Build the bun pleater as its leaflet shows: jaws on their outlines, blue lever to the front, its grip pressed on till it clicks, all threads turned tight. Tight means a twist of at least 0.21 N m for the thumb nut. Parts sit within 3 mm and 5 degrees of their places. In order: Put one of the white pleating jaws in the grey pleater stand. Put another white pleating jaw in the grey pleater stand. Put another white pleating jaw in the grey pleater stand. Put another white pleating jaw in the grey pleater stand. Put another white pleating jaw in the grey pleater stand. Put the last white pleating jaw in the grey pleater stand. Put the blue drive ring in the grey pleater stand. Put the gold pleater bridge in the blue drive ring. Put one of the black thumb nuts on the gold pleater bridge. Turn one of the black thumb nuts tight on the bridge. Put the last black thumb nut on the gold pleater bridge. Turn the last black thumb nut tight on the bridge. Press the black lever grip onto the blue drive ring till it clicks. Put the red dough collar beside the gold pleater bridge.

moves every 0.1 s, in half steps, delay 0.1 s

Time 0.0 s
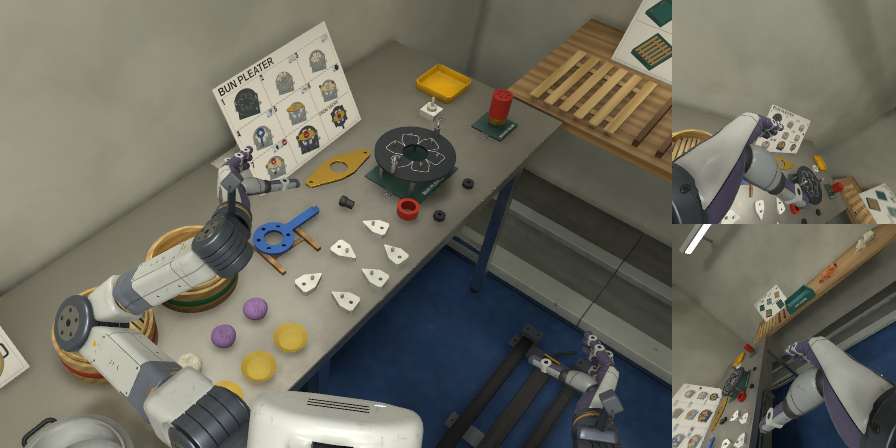C548 R604738399458525588591506541096t515488623i521606624m504606625r487607622l472604602e595791295 L477698465567522571573496432096t515512623i521394624m504394625r487393622l472396602e402743411

hold
R500498500 L500498500
R500490500e500490500 L500490500e500490500
R500480500e500480500 L500480500e500480500
R500468500e500468498 L500468500e500470500
R500462500e500460498 L500462500e500462500
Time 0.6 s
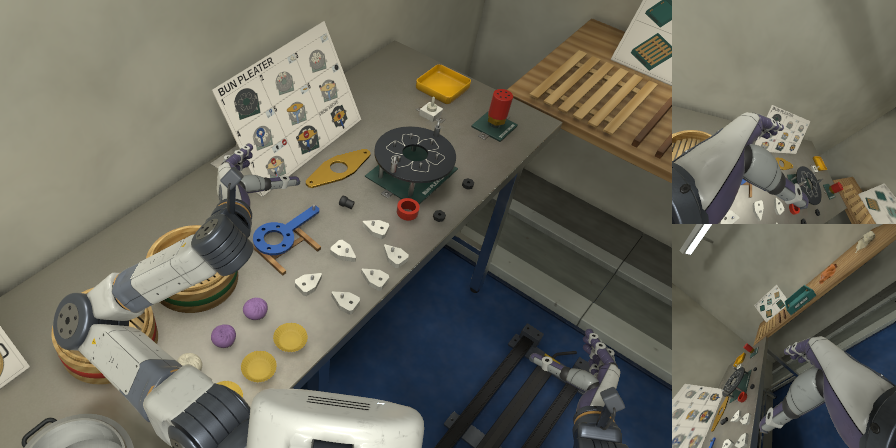C548 R604735399458525588591506541096t515488623i521606624m504606625r487607622l472604602e595789295 L477696465567522571573496432096t515512623i521394624m504394625r487393622l472396602e402741411

R500452500e502454502 L500452500e500452500
R500446500e505450507 L500446500e498444502
R500446500e505452505 L500446500e498446502
R500452500e502454502 L500452500e500452502
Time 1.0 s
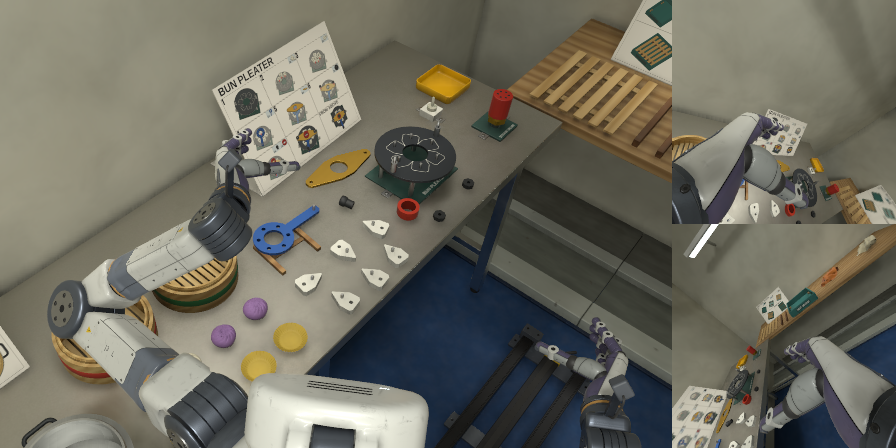C548 R604726399458525588591506541096t515488623i521606624m504606625r487607622l472604602e596780296 L477686465567521571573496432096t515512623i521394624m504394625r487393622l472396602e402731412

R500456500e500456500 L500456500e500458500
R500458500e500458500 L500458500e500458500
R500460500e500458498 L500460500e500460500
R500458500e500458500 L500458500e500458500
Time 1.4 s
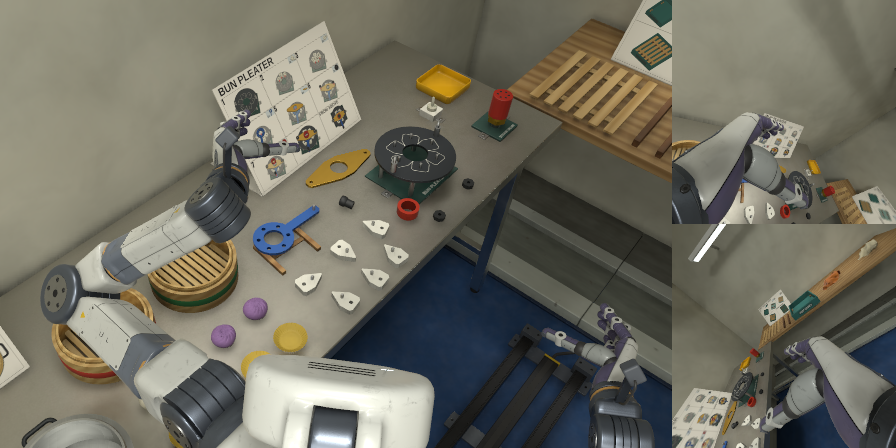C548 R604716399458525588591506542096t515488623i521606624m504606625r487607622l472604602e596771296 L477677465567522571573496432096t515512623i521394624m504394625r487393622l472396602e402721412

R500458500e500458500 L500458500e500458500
R500458500e498458500 L500458500e500458500
R500458500e500458498 L500458500e500458500
R500458500e500456498 L500458500e500458500
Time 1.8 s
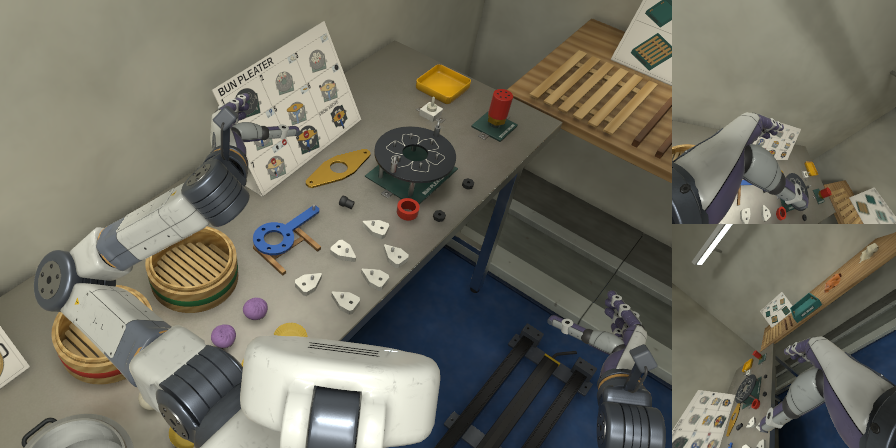C548 R604708399458525588591506541096t515488623i521606624m504606625r487607622l472604602e596762296 L477668465567522571573496432096t515512623i521394624m504394625r487393622l472396602e402713412

R500456500e500458500 L500456500e500458500
R500458500e498458498 L500458500e500460500
R500454500e500454500 L500454500e500454500
R500456500e500456498 L500456500e500454500
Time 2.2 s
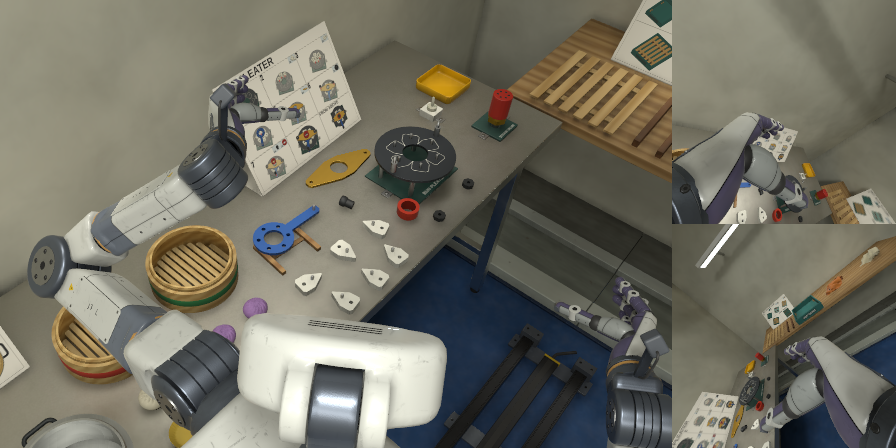C548 R604699399458524588591506541096t515488623i521606624m504606625r487607622l472604602e596753296 L477659465567522571573496432096t515512623i521394624m504394625r487393622l472396602e402704412

R500456500e500456500 L500456498e500456500
R500458500e500458500 L500458500e500458500
R500458500e500458500 L500458500e500458500
R500456500e500458500 L500456500e500456500
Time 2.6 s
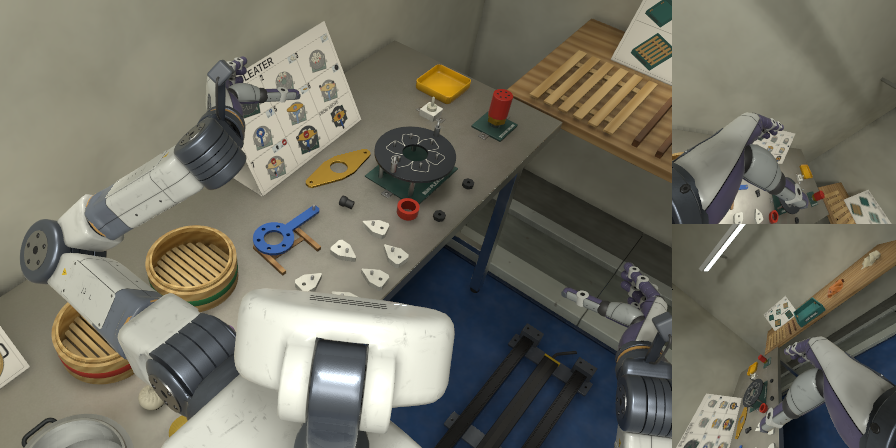C548 R604690399458525588591506541096t515488623i521606624m504606625r487607622l472604602e596744296 L477650465567522571573496432096t515512623i521394624m504394625r487393622l472396602e402695412

R500456500e500458500 L500458500e500458500
R500460500e498458498 L500458500e500460500
R500466500e495460495 L500464500e500466498
R500476500e493468493 L500474500e499476496
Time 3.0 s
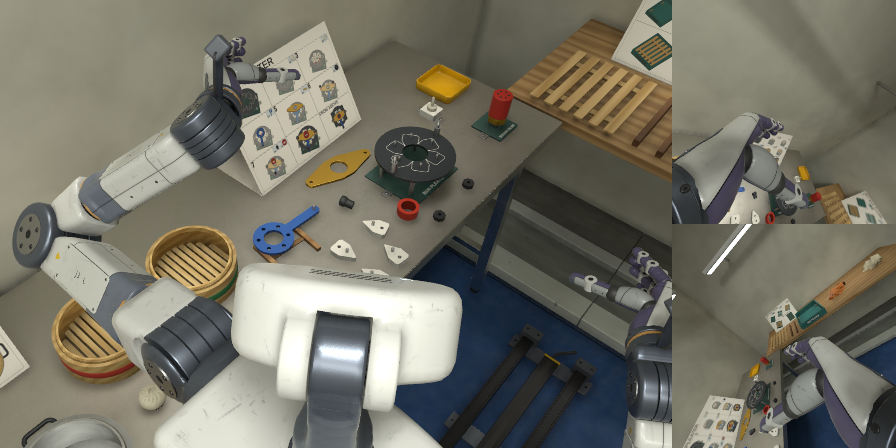C548 R604681399458524588591506541096t515488623i521606624m504606625r487607622l472604602e596735296 L477641465567522571573496432096t515512623i521394624m504394625r487393622l472396602e402686412

R500484500e495482495 L500486500
R500494500
hold
hold
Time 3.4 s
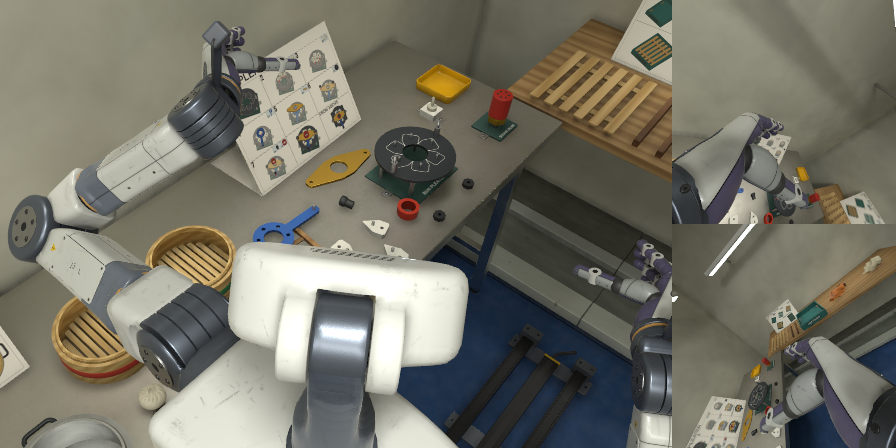C548 R604677398458525588591506541096t515488623i521606624m504606625r487607622l472604602e595731295 L477638464567522571573496432096t515512623i521394624m504394625r487393622l472396602e402683411

hold
hold
hold
B501500502
B503500507
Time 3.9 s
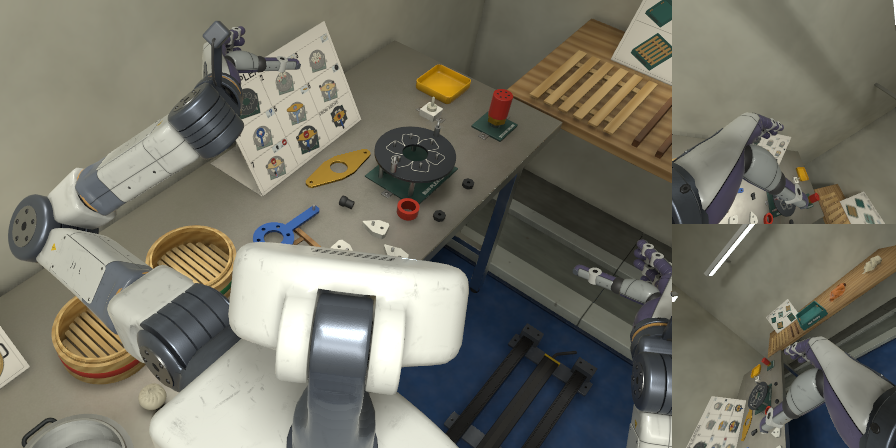C548 R604677399458525588591506541096t515488623i521606624m504606625r487607622l472604602e595731295 L477638465567522571573496432096t515512623i521394624m504394625r487393622l472396602e402683411

B505500513
B508500519
B511500525
B514499530
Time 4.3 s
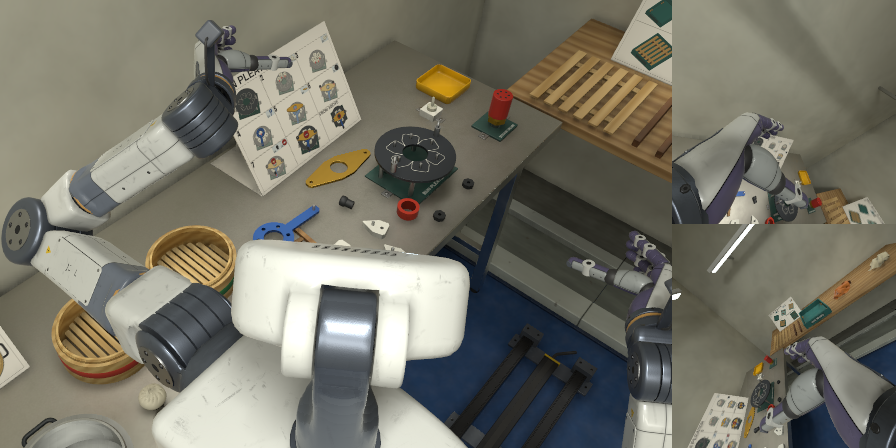C548 R602677404455524586589506545096t515488623i521606624m504606625r487607622l472604602e596731300 L473638465565522573575496434096t515512623i521394624m504394625r487393622l472396602e400682410

B517499536
B520499542
B523498547
B527496552
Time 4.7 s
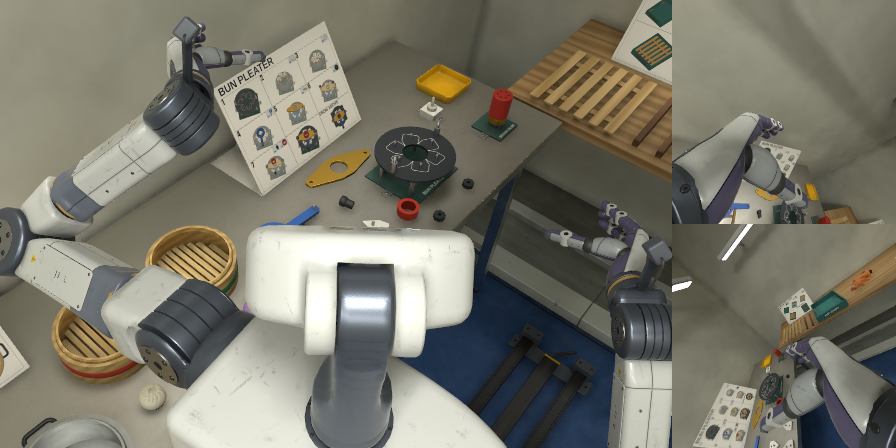C548 R596677419447524581584506553096t515488623i521606624m504606625r487607622l472604602e601731316 L461637467557521579582496442096t515512623i521394624m504394625r487393622l472396602e394683405

B530495556
B533493561
B537490565
B540488569
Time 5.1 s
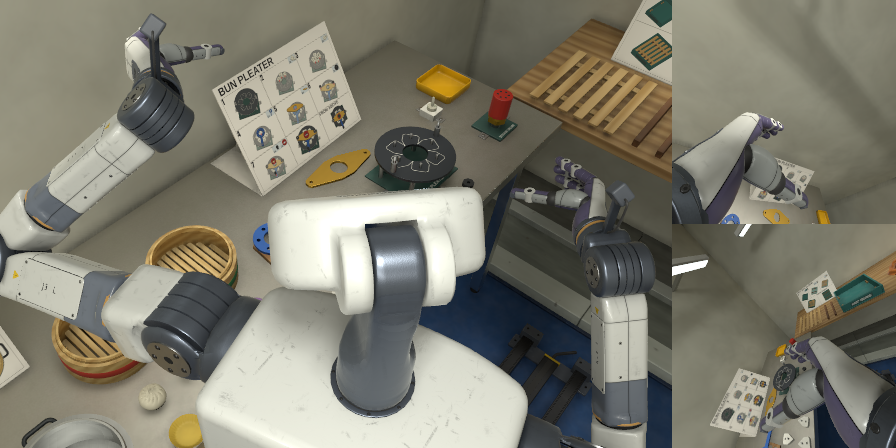C548 R585677443434525571575506566096t515488623i521606624m504606625r487607622l472604602e607731342 L444638469544521587590496456096t515512623i521394624m504394625r487393622l472396602e389683396

B543485572
B545481577
B547477579
B548473582
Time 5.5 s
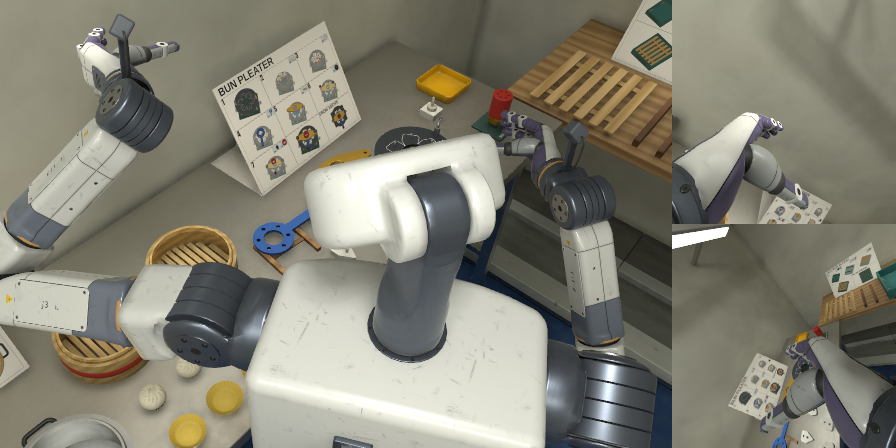C548 R570677471421525556559506581096t515488623i521606624m504606625r487607622l472604602e613731376 L427638466524521595597496476096t515512623i521394624m504394625r487393622l472396602e388683383

B549469583
B549465586
B549460588
B547456588
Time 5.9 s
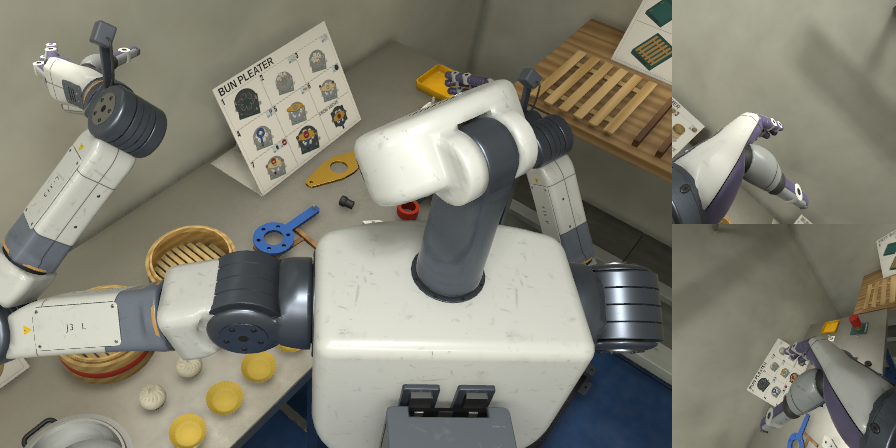C548 R551677497410525535538506592096t515488623i521606624m504606625r487607622l472604602e616731416 L413638458501521598600496500096t515512623i521394624m504394625r487393622l472396602e396683368

B544452588
B540450588
B538448588
B534446589
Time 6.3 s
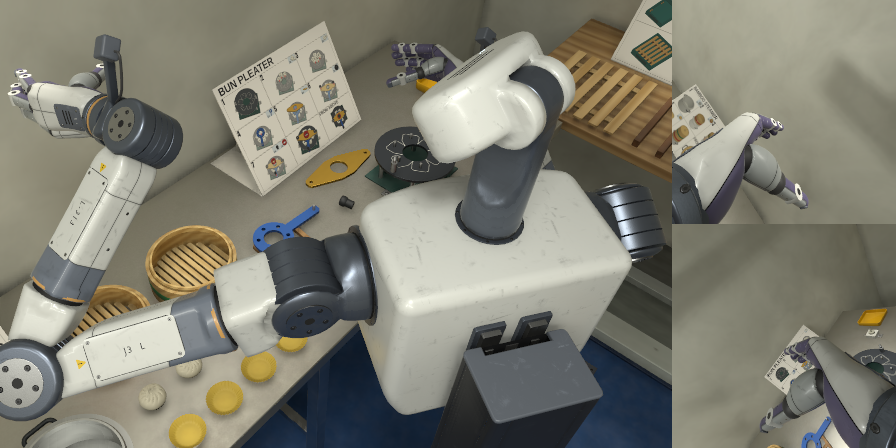C548 R532677517404524511513506599096t515488623i521606624m504606625r487607622l472604602e615731455 L409638444476522595597496526096t515512623i521394624m504394625r487393622l472396602e415683352

B529445587
B525446585
B521446584
B516447582
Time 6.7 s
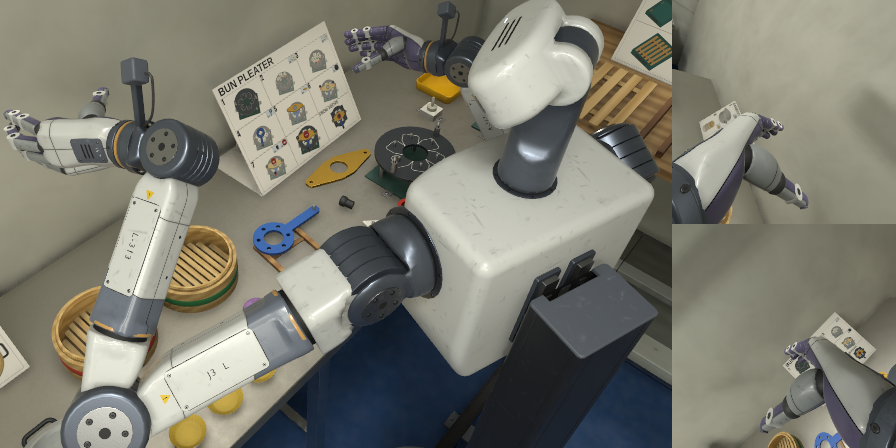C548 R513677526404524486487506599096t515488623i521606624m504606625r487607622l472604602e609731487 L413638424452522585587496550096t515512623i521394624m504394625r487393622l472396602e442683337

B512449579
B509452575
B506455572
B503458570
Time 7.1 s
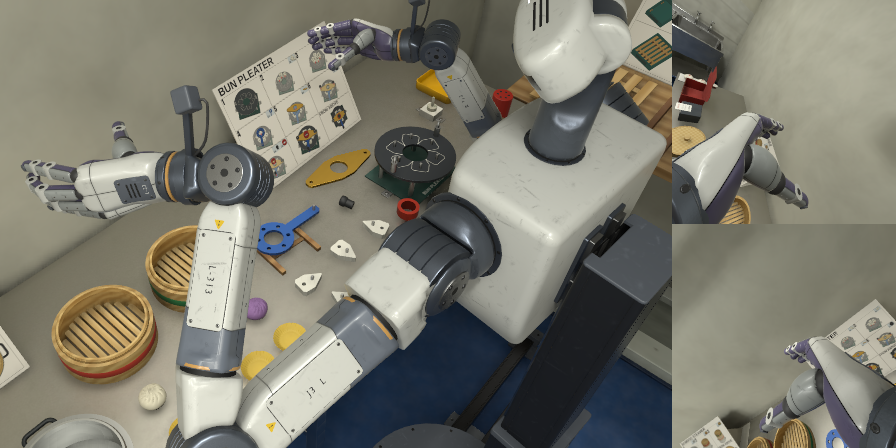C548 R499677526410524464464506593096t515488623i521606624m504606625r487607622l472604602e601731510 L425637404434521572573496568096t515512623i521394624m504394625r487393622l472396602e473683326

B500462566
B498467560
B498470556
B497473552
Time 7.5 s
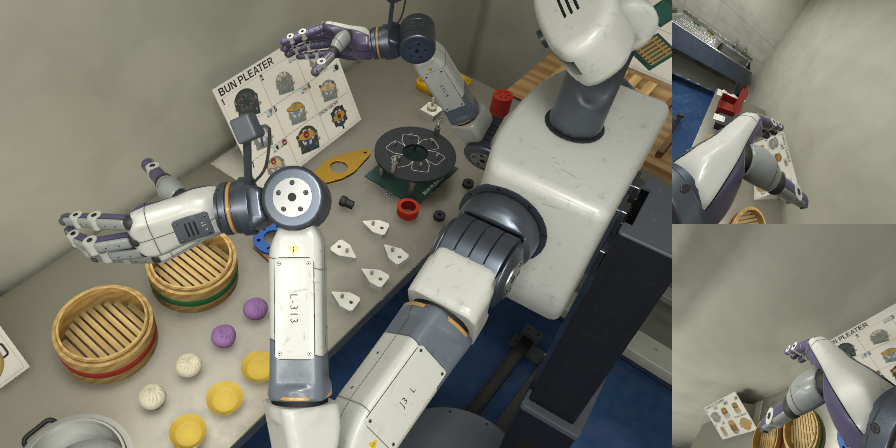C548 R489677519419524447447506585096t515488623i521606624m504606625r487607622l472604602e592731524 L440637385421521558558496581096t515512623i521394624m504394625r487393622l472396602e502683318

B496477547
B496481541
B496484536
B496486530
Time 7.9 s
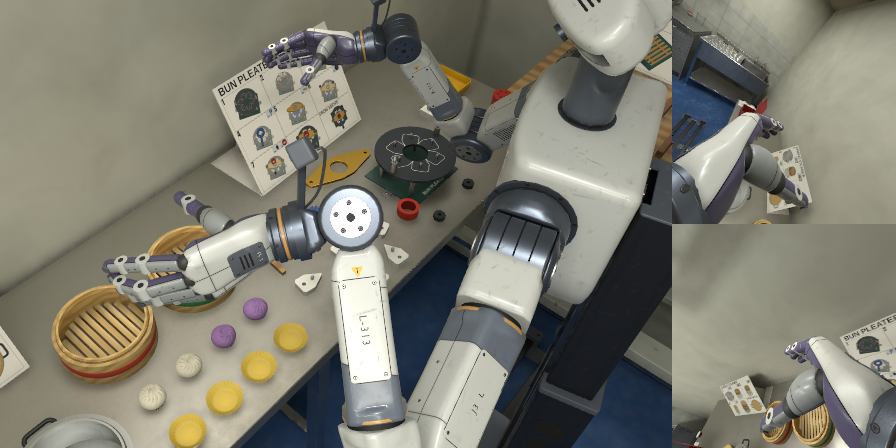C548 R482677511427524436436506576096t515488623i521606624m504606625r487607622l472604602e584731530 L453637371414522546546496589096t515512623i521394624m504394625r487393622l472396602e524683313

B497489525
B497492519
B498495513
B499497507
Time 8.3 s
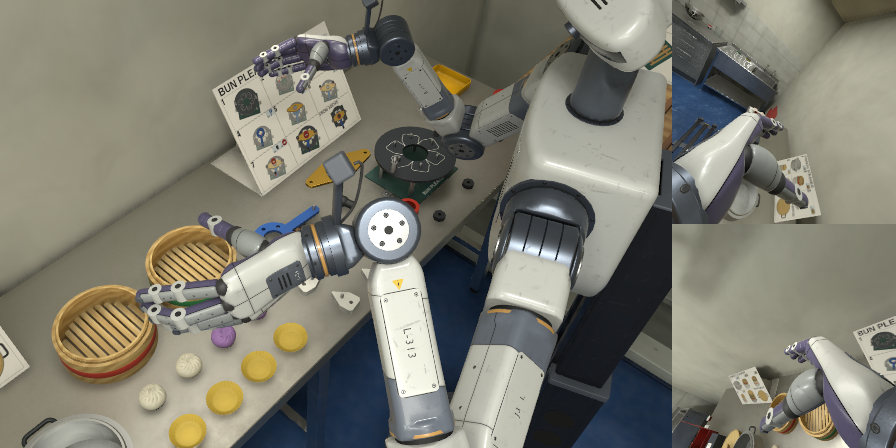C548 R480677505432524431430506571096t515488623i521606624m504606625r487607622l472604602e580731532 L461637363411522539539496592096t515512623i521394624m504394625r487393622l472396602e537683311

hold
hold
hold
hold
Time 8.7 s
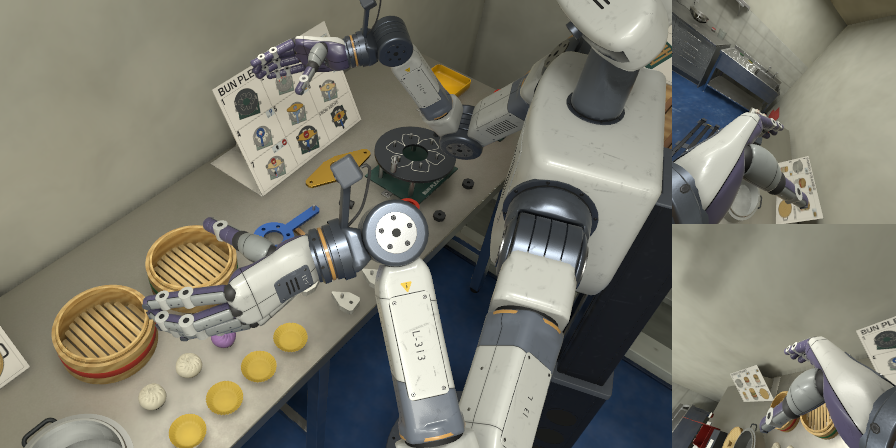C548 R479677504433525430429506570096t515488623i521606624m504606625r487607622l472604602e579731532 L462638362410522538538496592096t515512623i521394624m504394625r487393622l472396602e539682311

hold
E499500
E487502
E464504
E433508
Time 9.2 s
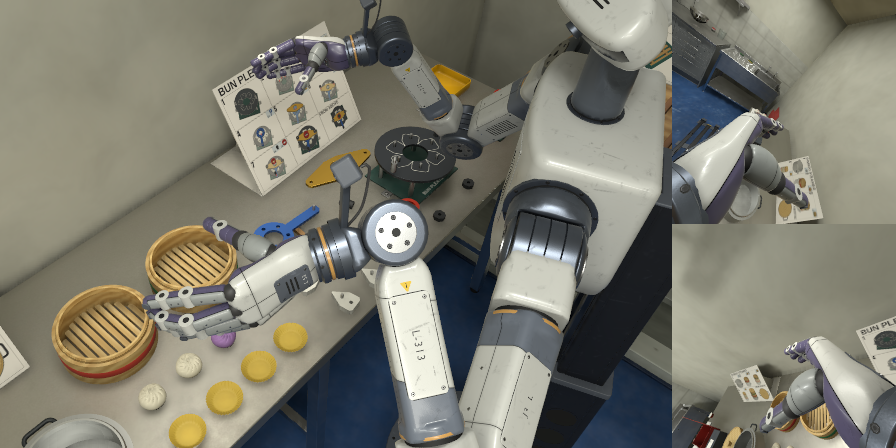C548 R480677504433524430429506570096t515488623i521606624m504606625r487607622l472604602e579731532 L462638362410522538538496592096t515512623i521394624m504394625r487393622l472396602e539682311

E402512
E375515
E354518
E340520
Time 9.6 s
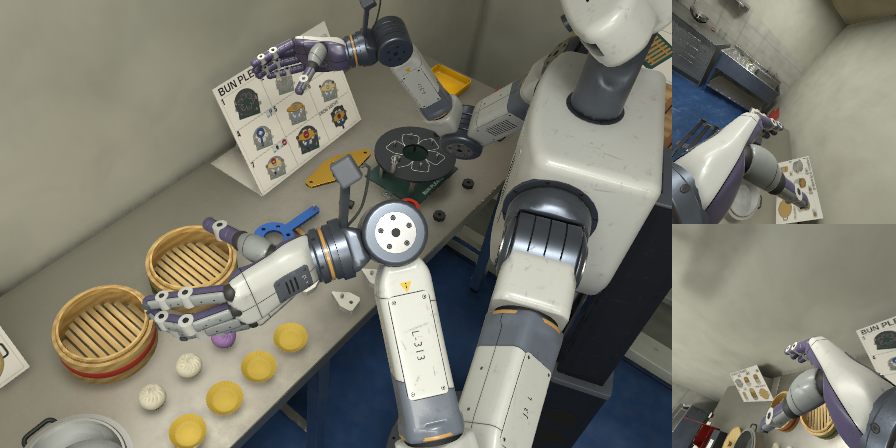C548 R479677504433525430429506570096t515488623i521606624m504606625r487607622l472604602e579731532 L462638362410522538538496592096t515512623i521394624m504394625r487393622l472396602e539682311

E334520
E337520
E349518
E368516
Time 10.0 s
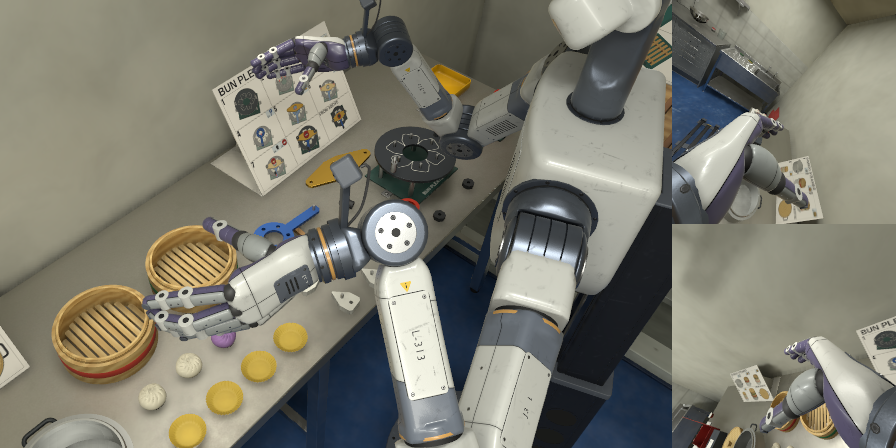C548 R479677504433525430429506570096t515488623i521606624m504606625r487607622l472604602e579731532 L462638362410522538538496592096t515512623i521394624m504394625r487393622l472396602e539682311

E394513
E425509
E457505
hold
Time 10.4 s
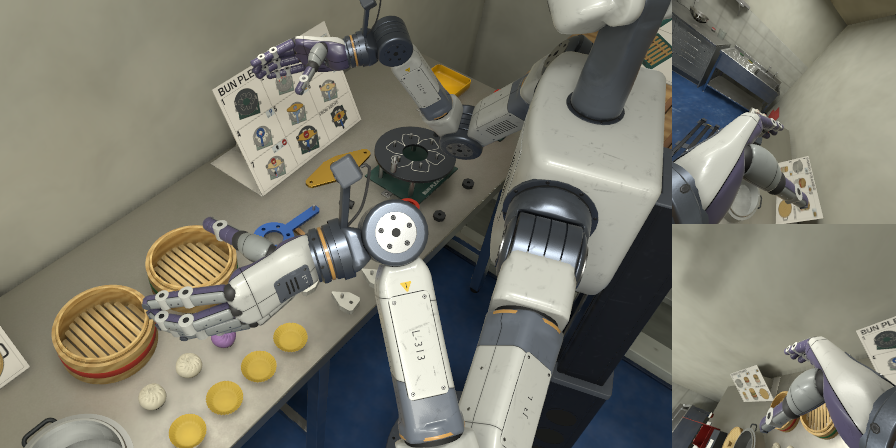C548 R480677504433525430429506570096t515488623i521606624m504606625r487607622l472604602e579731532 L462638362410522538538496592096t515512623i521394624m504394625r487393622l472396602e539682311

hold
hold
hold
hold
hold
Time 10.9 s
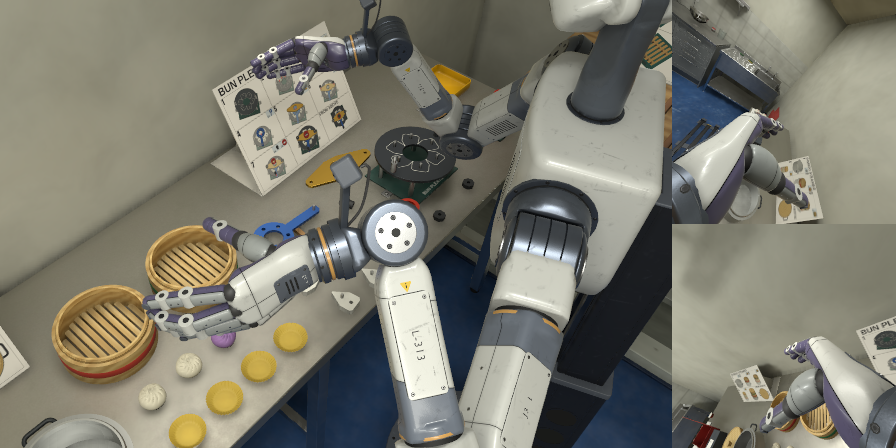C548 R480677504433525430429506570096t515488623i521606624m504606625r487607622l472604602e579731532 L462638362410522538538496592096t515512623i521394624m504394625r487393622l472396602e539682311

hold
Ri499500500m500490500r500497501
Ri497500500m500466493r500476499l501488505
Ri495500500m501445471r501442481l505457504
Ri495500500m502450457r502439455l507437481
Rm502471460r503460449l506449455
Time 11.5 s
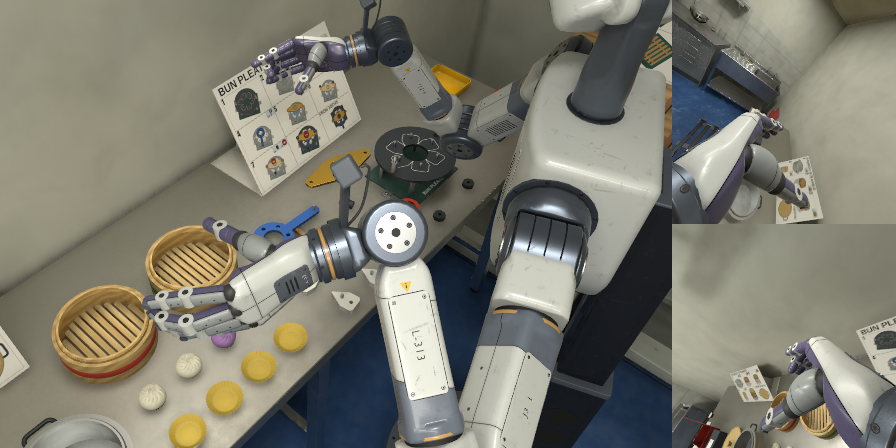C548 R479677504433525430429506570080t515488623i517605624m505561609r487565614l475577609e579731532 L462638362410522538538496592096t515512623i521394624m504394625r487393622l472396602e539682311

Rm501491479l502476457
Rm501497493r501499487l500498476
Rm500500495l501500494
Rr500500496l501500496
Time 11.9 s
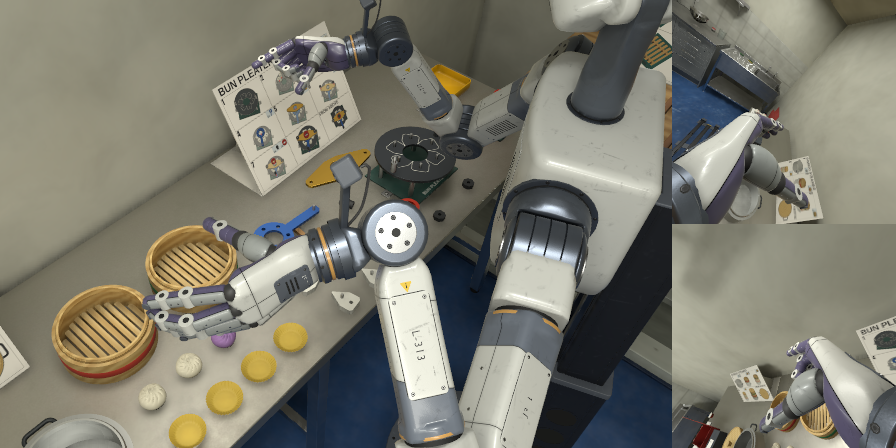C548 R480677504433525430429506570072t515488623i515605624m506543579r490540570l478539563e579731532 L462638362410522538538496592096t515512623i521394624m504394625r487393622l472396602e539682311

hold
R499498494496498501500r500500498
R500494486489496502500r500500499e500500500
R500490476481492503500e502500502
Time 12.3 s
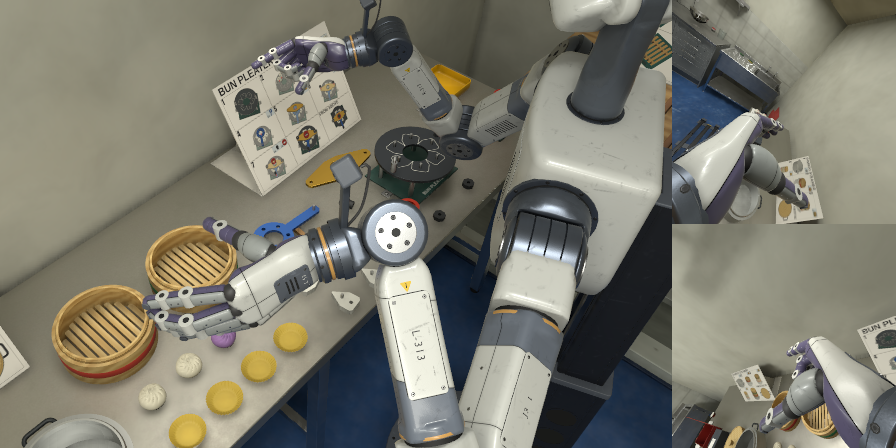C548 R479677503433523429428507570072t515488623i515605624m506544575r490540567l479539560e579731532 L462638362410522538538496592096t515512623i521394624m504394625r487393622l472396602e539682311

R502486468473488503500e504500503
R503480460462486506500e504502501
R504476452455482504500e506502501
R508472445447478503500e506502501
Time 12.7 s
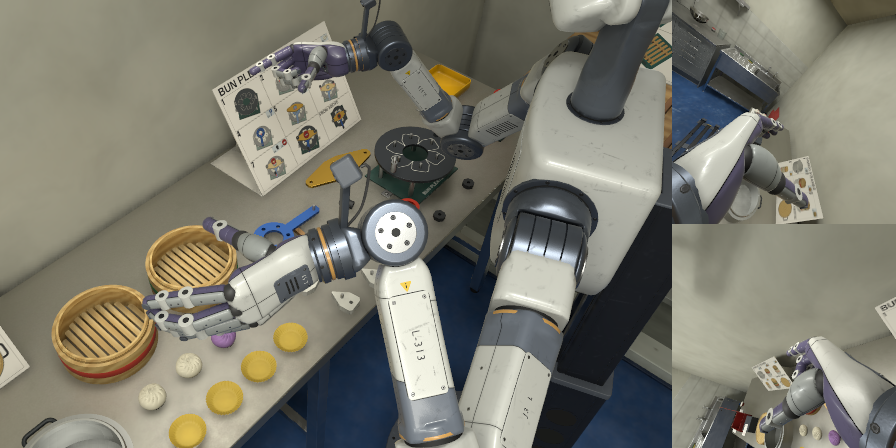C548 R480673495439505421423519561072t515488623i515605624m506544575r490540566l479539560e580731532 L462638362410522538538496592096t515512623i521394624m504394625r487393622l472396602e539682311

R512468443437474501500e506502501
R518464444427472497500e508504501
R521460449420468494500e508502501
R523458453413464489500e508502501
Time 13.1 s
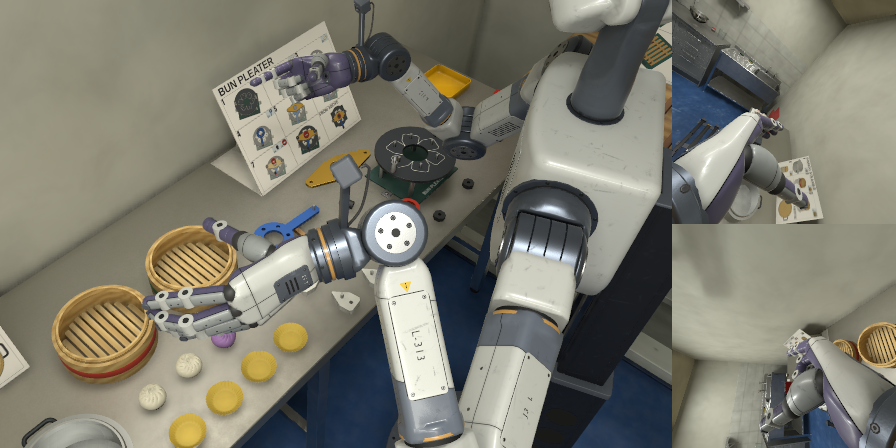C548 R484664484454467418415542531072t515488623i515605624m506544575r490540566l479539560e581731532 L462638362410522538538496592096t515512623i521394624m504394625r487393622l472396602e539682311

R523460463406460481500e508502501
R523460474399456476500e510502502
R519466487394454469500e510502502
R511474498389452464500e510502502
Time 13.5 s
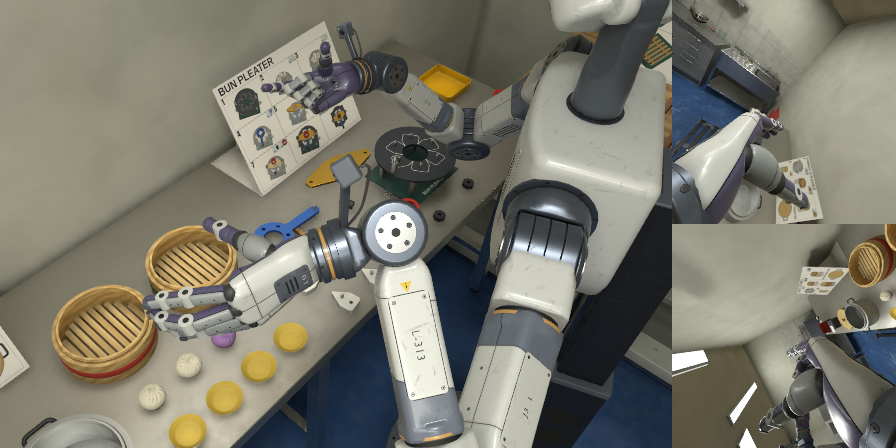C548 R489654478466424445422555472072t515488623i515605624m506544575r490540566l479539560e582732532 L462638362410522538538496592096t515512623i521394624m504394625r487393622l472396602e539682311

R503486509385450459500e510502502
R495500517382448455500e512502502
R485514526379446450500e511502504
R477530528377446448500e510504502
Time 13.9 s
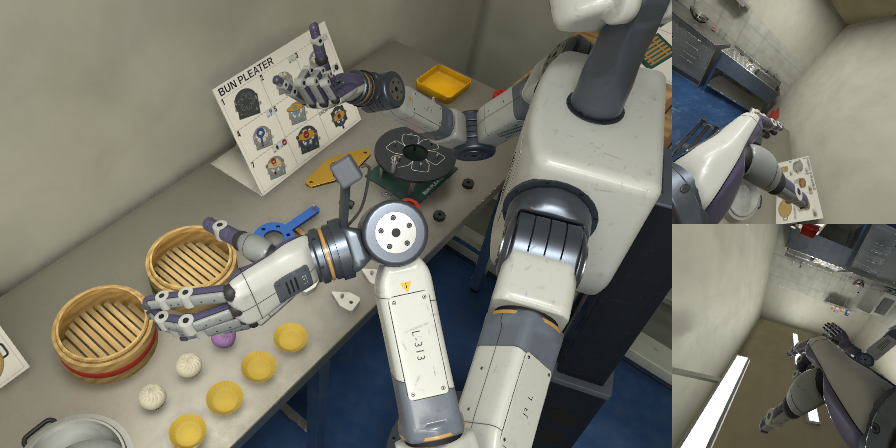C548 R488652482448415502458524412072t515488623i515605624m506544575r490540566l479539560e584733532 L462638362410522538538496592096t515512623i521394624m504394625r487393622l472396602e539682311

R471548527378450446500
R469566525376452445500e511506496
R466586522374456443500e514508492
R469600515376464445500e512508492
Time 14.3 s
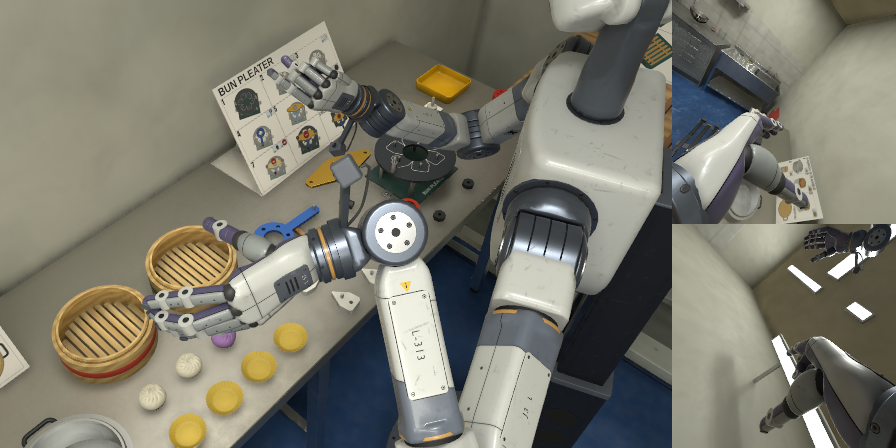C548 R481665490414462535487452414072t515488623i515605624m506544575r490540566l479539560e586733533 L462638362410522538538496592096t515512623i521394624m504394625r487393622l472396602e539682311

R472612509378472446500e510504500
R479622502382478446500e510502500
R489628496387486448500e510502502
R500630490394494447500e510502502
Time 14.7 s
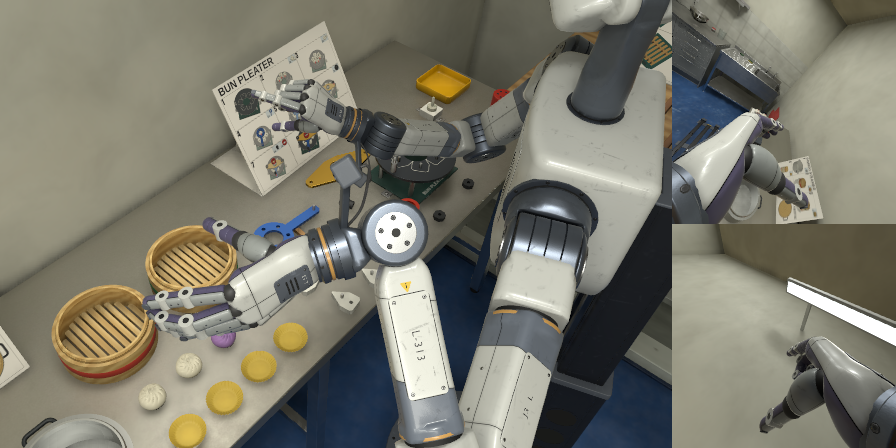C548 R475691490406526521469408474072t515488623i515605624m506544575r490540566l479539560e589734532 L462638362410522538538496592096t515512623i521394624m504394625r487393622l472396602e539682311

R508628487400502448500e508502501
R517624485409508451500e506502499
R526620482419514453500e506502501
R534610482429518455500e506502501
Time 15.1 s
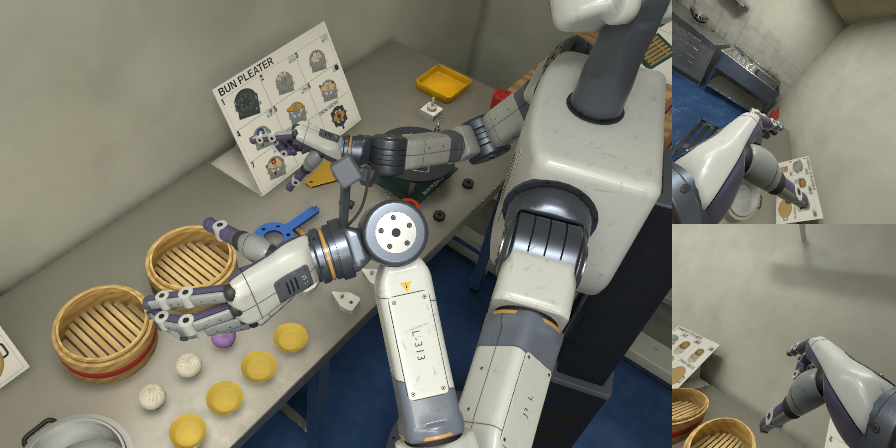C548 R478719486422562491439429535072t515488623i515605624m506544575r490540566l479539560e591735532 L462638362410522538538496592096t515512623i521394624m504394625r487393622l472396602e539682311

R538602482437520456500e504500501
R539590485446522460500e504500499
R539578487458522464500e502500500
R537566486465520467500e502500500
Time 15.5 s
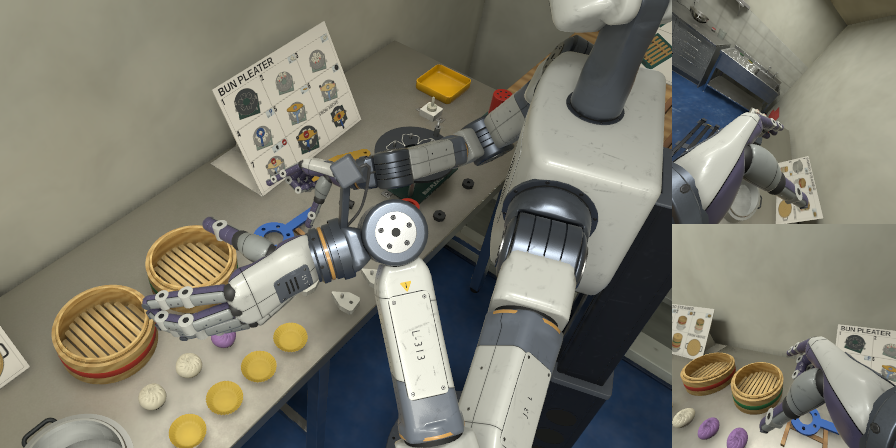C548 R486739482440574471432471567072t515488623i515605624m506544575r490540566l479539560e593735532 L462638362410522538538496592096t515512623i521394624m504394625r487393622l472396602e539682311

R534554490472516473500e502500500
R528540493480514478500e502500500
R521530496486510485500e500500500
R513518496492506490500e498500500
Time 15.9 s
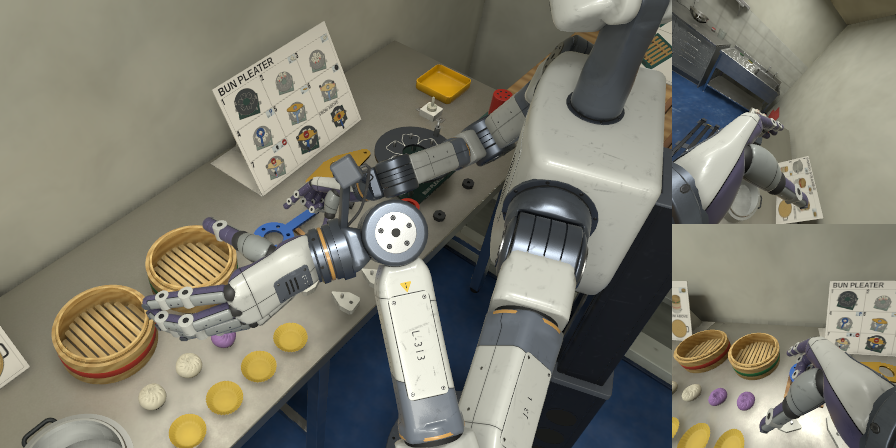C548 R493750480450578463437496578072t515488623i515605624m506544575r490540566l479539560e594735532 L462638362410522538538496592096t515512623i521394624m504394625r487393622l472396602e539682311

Re498500500
hold
R500500500500500500500
R500500500
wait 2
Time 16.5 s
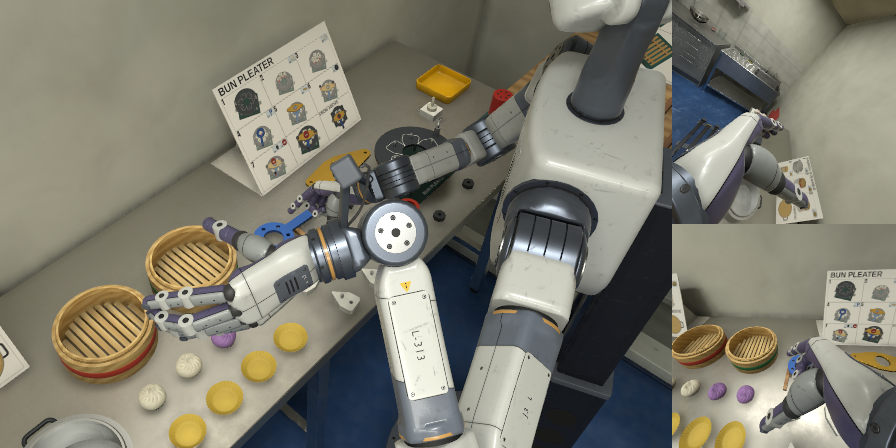C548 R495752480451579462439500579072t515488623i515605624m506544575r490540566l479539560e594736532 L462638362410522538538496592096t515512623i521394624m504394625r487393622l472396602e539682311

R500532500t500503501i500494501
R500566500t500512502i500483502
R502596500t500511501i500483501e526510492
R500604500t500513500i500486500e522508490
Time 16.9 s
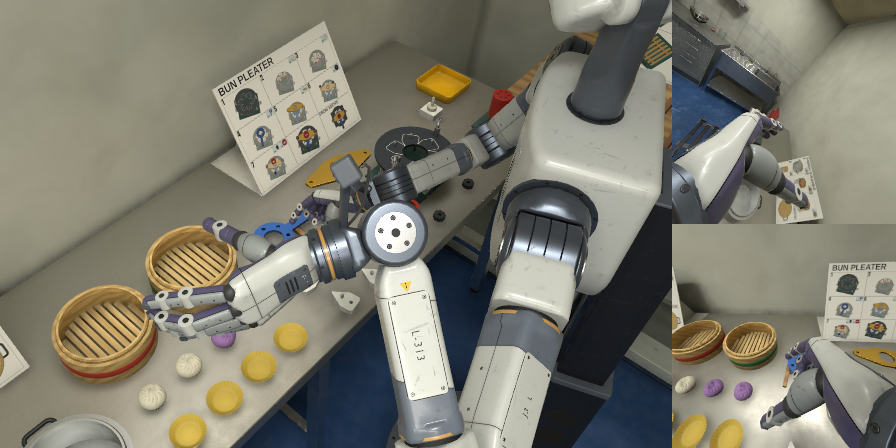C548 R494760480451579462439500579060t515495625i515594625m506544575r490540566l479539560e596737531 L462638362410522538538496592096t515512623i521394624m504394625r487393622l472396602e539682311

R502610500t500509500i500495500e519510483
R500608500t500511500i500495500e516512478
R502598500t500506500i500492500m500500499e510512477
R500582500t500517499i501480498m500500497r500501498l500501498e504512478
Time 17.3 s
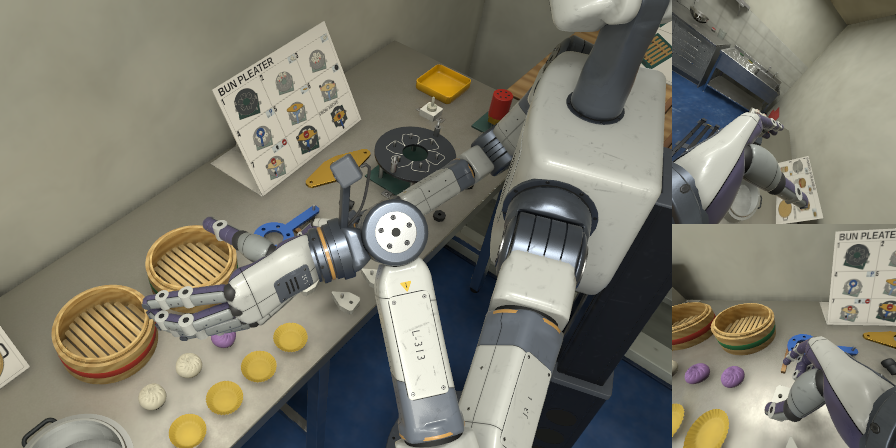C548 R494783480451579462439500579042t515508625i515584625m506544575r490540566l479539560e600739528 L462638362410522538538496592096t515512623i521394624m504394625r487393622l472396602e539682311

R502548500t500502500i500497500m500500499r500501500l500501500
R500518500i500505500m500500501
R500500500t500495500l500500501
hold
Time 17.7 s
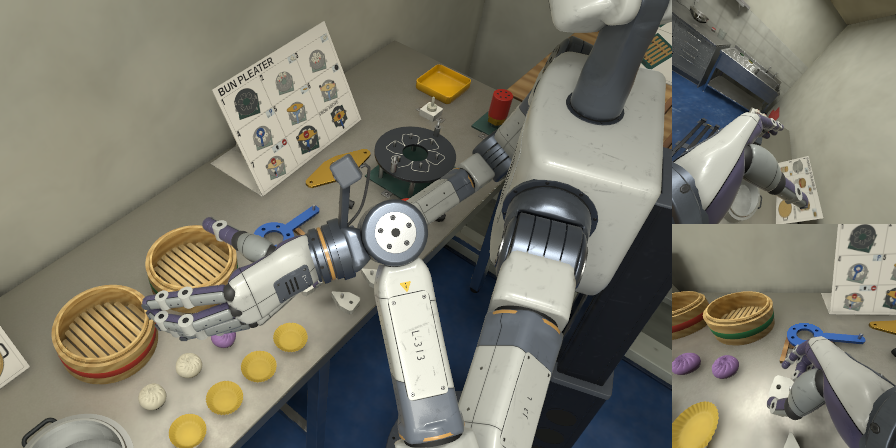C548 R495791480451579462439500579034t515512625i515579625m506544574r490540566l479540560e601740525 L462638362410522538538496592096t515512623i521394624m504394625r487393622l472396602e539682311

hold
hold
R500522500502502500500
R502542500502504500500
R504544499500504500500
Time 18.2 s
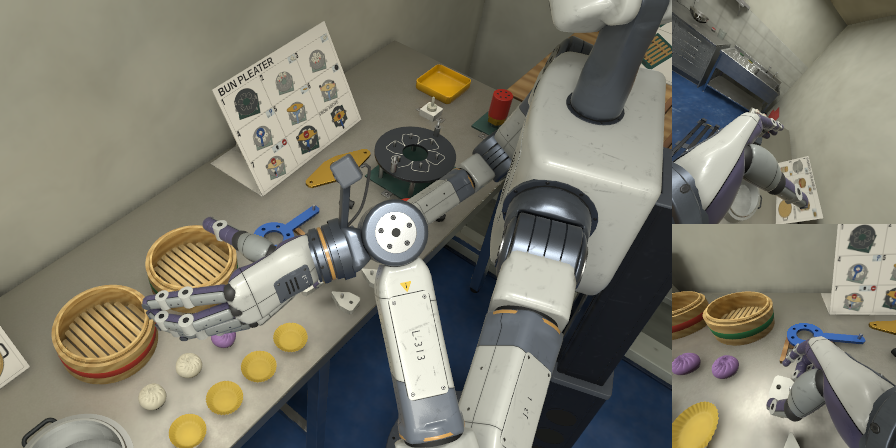C548 R495793480451579463439500579036t515511624i515582625m506544575r490541566l479539560e601740525 L462638362410522538538496592096t515512623i521394624m504394625r487393622l472396602e539682311

R504532501
R500516500500502500500
hold
R500500500
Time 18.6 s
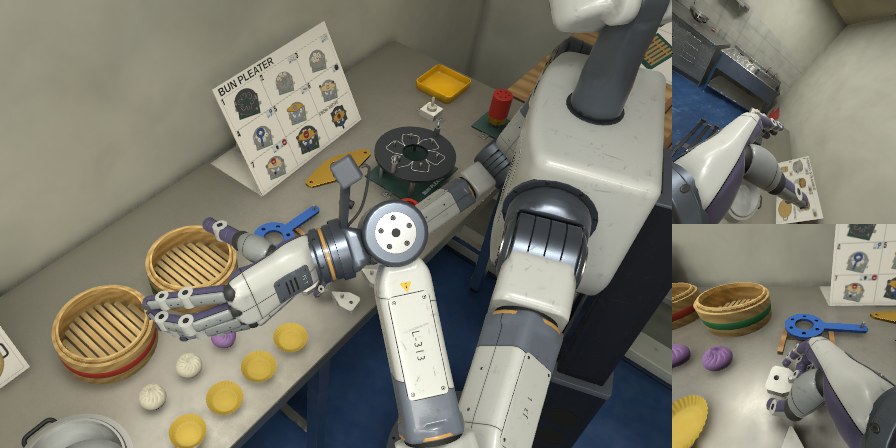C548 R495800480450579464440500580036t515511624i515582625m506544575r490541566l479539560e601742521 L462638362410522538538496592096t515512623i521394624m504394625r487393622l472396602e539682311

Rt500506500i500495500
hold
Ri500495500
Rt500504500i500495500
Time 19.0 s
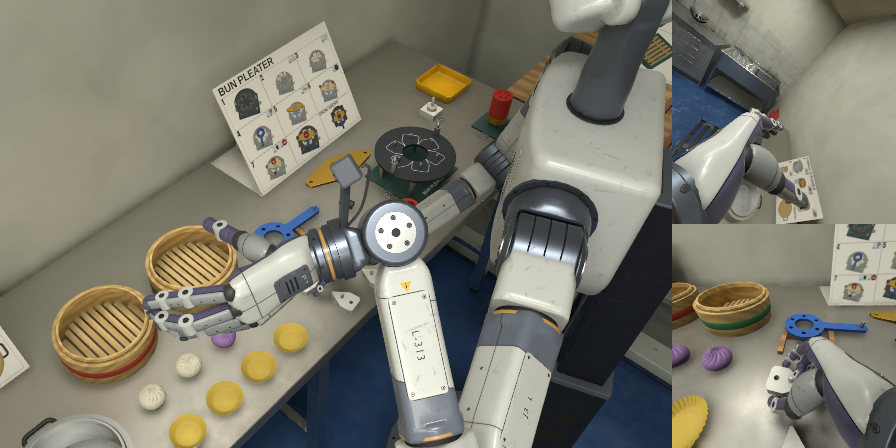C548 R495800480450579464441499581030t515516624i515578625m506544575r490541566l479539560e601742521 L462638362410522538538496592096t515512623i521394624m504394625r487393622l472396602e539682311

Rt500503500
Rt500503500i500496500
Rt500499500i499500500
Rt501510498i501490498m500500498r500500499l500500499
Rt501521495i502480495m500500497r500500497l500500497
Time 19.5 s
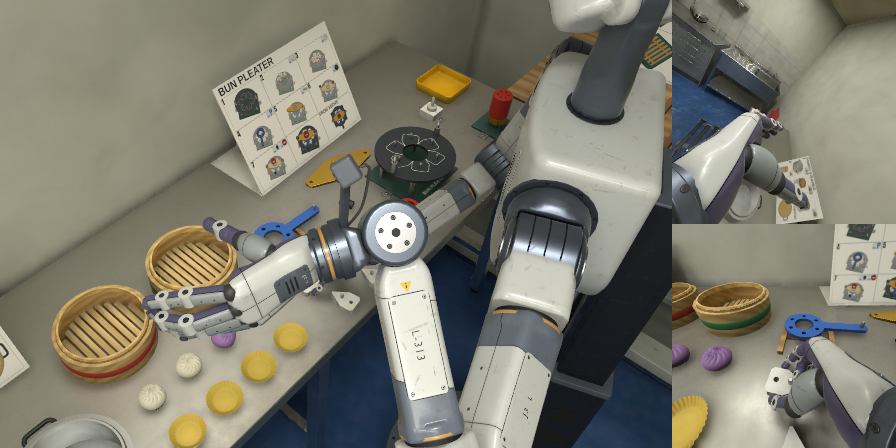C548 R495800480450579464441499581027t515518624i515575625m506544575r490541566l479539560e601742521 L462638362410522538538496592096t515512623i521394624m504394625r487393622l472396602e539682311

Rt502529492i503473492l501500497
Rt502527493i503474493m500500497r500500497
Rt502528492i504472492m500500497r500500497l501501498
Rm500500497l500500498
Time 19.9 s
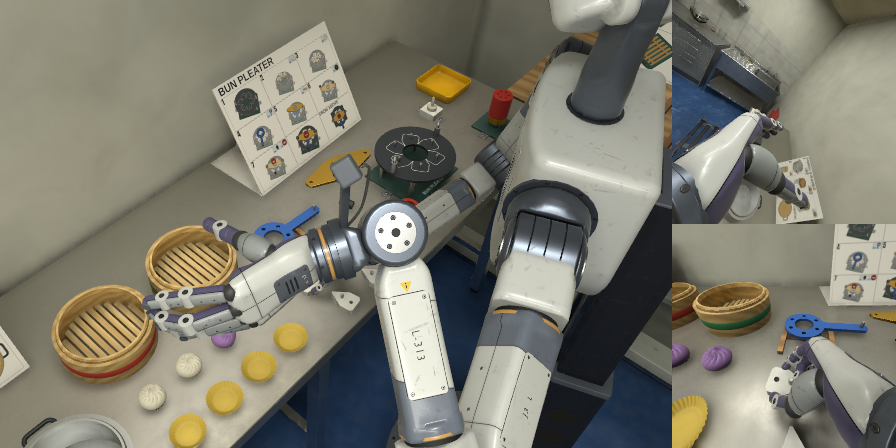C548 R495800480450579464441499581023t515520624i514573625m506544571r490540563l479539557e601742521 L462638362410522538538496592096t515512623i521394624m504394625r487393622l472396602e539682311

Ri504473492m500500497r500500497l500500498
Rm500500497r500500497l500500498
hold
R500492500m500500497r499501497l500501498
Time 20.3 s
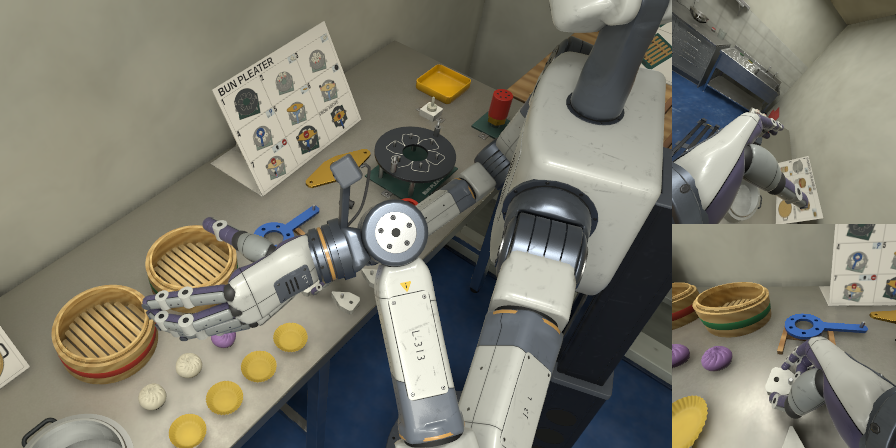C548 R495800480450579464441499581023t515520624i515573625m506544567r491540559l479540554e601742521 L462638362410522538538496592096t515512623i521394624m504394625r487393622l472396602e539682311

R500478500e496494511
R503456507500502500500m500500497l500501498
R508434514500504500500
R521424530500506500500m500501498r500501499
